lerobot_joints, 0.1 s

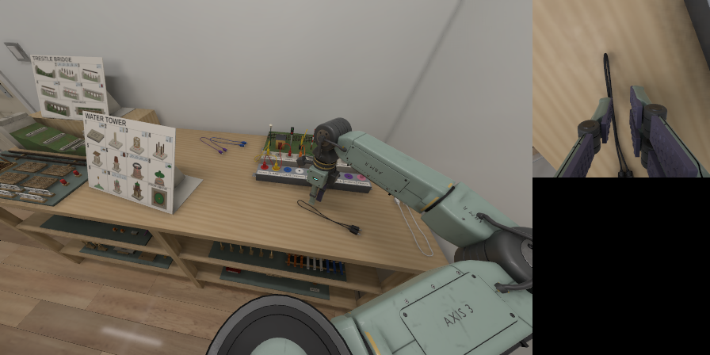R joints 69 98 -81 113 -79 95 -14, 663 -90 61, 0 0 -100, 86 -51 0, 18. Torso joints 617. Base. Camera 238 13 532, 72 11 -68, 15 -99 0
{"j1.pos": 68.9, "j2.pos": 97.6, "j3.pos": -81.0, "j4.pos": 113.0, "j5.pos": -79.3, "j6.pos": 95.2, "j7.pos": -14.1, "grip.pos": 15, "t1.pos": 616.8, "forward.pos": 0.0, "left.pos": 0.0, "turn_left.pos": 0.0}

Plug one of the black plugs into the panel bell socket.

{"j1.pos": 71.8, "j2.pos": 96.3, "j3.pos": -82.0, "j4.pos": 116.7, "j5.pos": -80.9, "j6.pos": 94.5, "j7.pos": -17.3, "grip.pos": 15, "t1.pos": 616.8, "forward.pos": -0.1, "left.pos": -0.1, "turn_left.pos": 0.0}
